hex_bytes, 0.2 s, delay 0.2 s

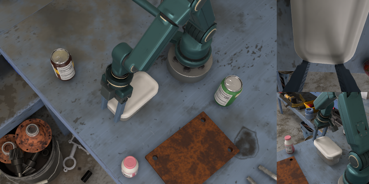R -52 850 332, -17 95 -24, 69 -6 -72, 46. Camera 2037, 3 91 42, 100 -3 0

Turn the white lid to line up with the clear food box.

7FD801807800800800830
